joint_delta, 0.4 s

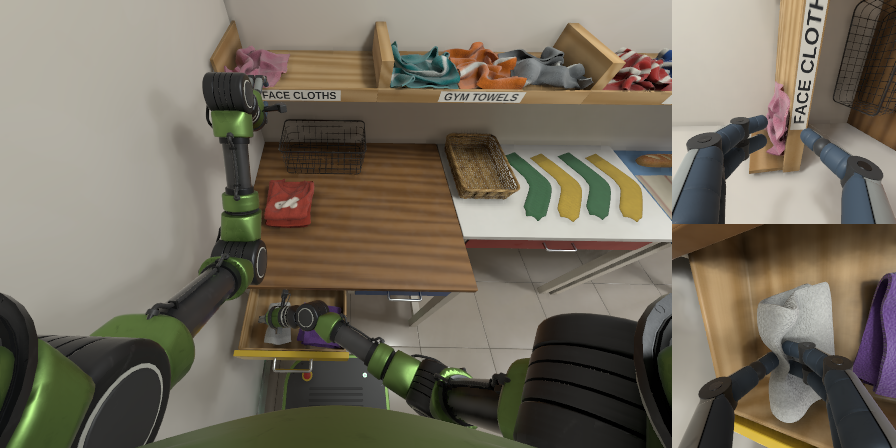R joints -56 -3 82 55 -32 108, 293 212 725, 10 37 -93, 2 -93 -37, 3, tips 0 -13 144, 12 6 147, -12 8 146. L joints -2 37 105 0 -105 0, 782 202 1239, 97 -2 -23, -23 0 -97, 36, tips 0 27 145, 12 -26 146, -12 -26 146. Torso joints 647. Base. Head 0 57. Camera 103 1 1639, 54 0 -84, 0 -100 0

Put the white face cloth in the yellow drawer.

R523473519569492427497t500528484i500474485m500479489 L500500500500500500501t500500500i500499500m500500500 B500500500 E500500
